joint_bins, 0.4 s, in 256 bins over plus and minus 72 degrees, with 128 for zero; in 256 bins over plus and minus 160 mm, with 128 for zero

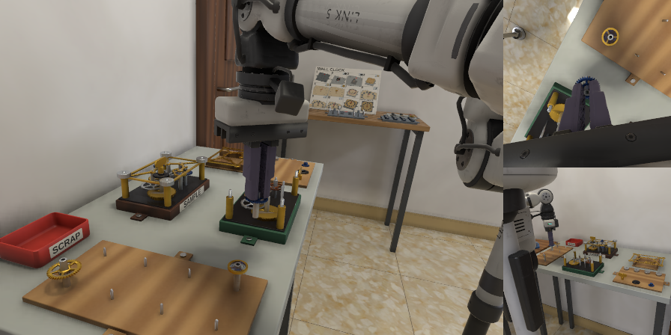R joints -88 103 68 126 66 99 2, 567 130 127, 0 0 -100, 71 71 0, 8. Torso joints 524. Base. Camera 470 513 294, 25 -91 -33, -96 -29 6

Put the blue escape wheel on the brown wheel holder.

114 126 138 117 137 125 156 15 128 128 128 128
